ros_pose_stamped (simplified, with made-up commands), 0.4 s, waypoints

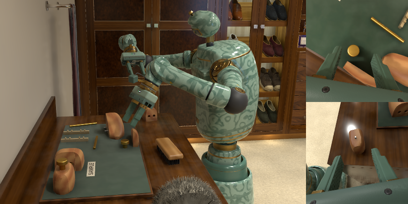R 473 45 189, -19 74 -64, 97 25 1, 50. L 538 512 110, 52 20 -83, 36 -93 0, 52. Base. Camera 599 1671 499, -12 -96 -27, -99 12 1
right_pose: {position: {x: 0.4731, y: 0.0447, z: 0.1887}, orientation: {x: -0.552, y: -0.718, z: -0.262, w: 0.333}}
right_gripper: {position: 0.0501}
left_pose: {position: {x: 0.5383, y: 0.5120, z: 0.1097}, orientation: {x: -0.941, y: -0.175, z: -0.285, w: 0.051}}
left_gripper: {position: 0.0523}
base: {forward: 0.0000, left: 0.0000, turn_left: 0.000}

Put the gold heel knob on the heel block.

right_pose: {position: {x: 0.4734, y: 0.0451, z: 0.1885}, orientation: {x: -0.552, y: -0.718, z: -0.262, w: 0.333}}
left_pose: {position: {x: 0.5559, y: 0.5215, z: 0.0424}, orientation: {x: -0.941, y: -0.175, z: -0.285, w: 0.051}}
base: {forward: 0.0000, left: -0.0001, turn_left: 0.000}
